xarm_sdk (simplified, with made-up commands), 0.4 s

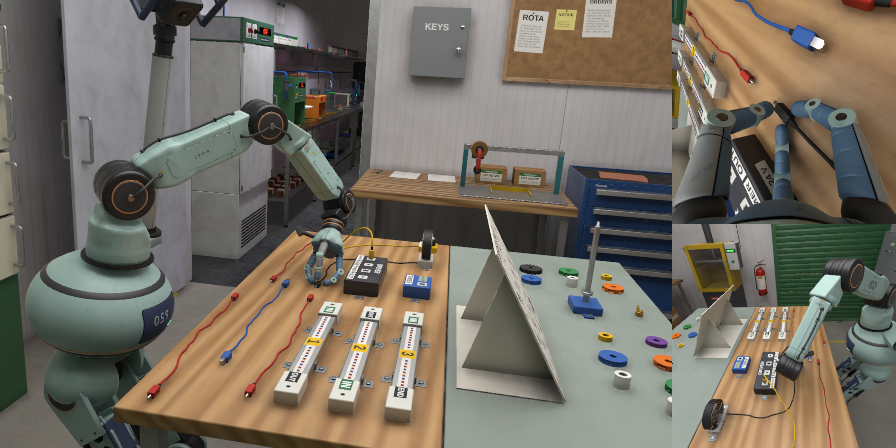R 393 236 17, -2 -74 -67, 1 67 -74, 25, tips 0 -22 146, 18 8 145, -18 7 145. Base. Camera 754 -1245 561, -21 95 -25, 97 23 5
arm.set_servo_cartesian([392.6, 236.0, 17.1, -132.0, -0.3, 179.0])
arm.set_gripper_position(149)
arm.move_thumb(0.0, -22.3, 146.5)
arm.move_index(18.3, 7.6, 145.4)
arm.move_middle(-17.9, 7.3, 145.4)
base.move(0.0, 0.0, 0.0)

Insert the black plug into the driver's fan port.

arm.set_servo_cartesian([392.6, 231.6, 11.1, -132.0, -0.4, 179.0])
arm.set_gripper_position(105)
arm.move_thumb(0.0, -16.3, 146.5)
arm.move_index(15.3, 8.6, 146.4)
arm.move_middle(-13.9, 8.3, 146.8)
base.move(0.0, -0.1, 0.0)
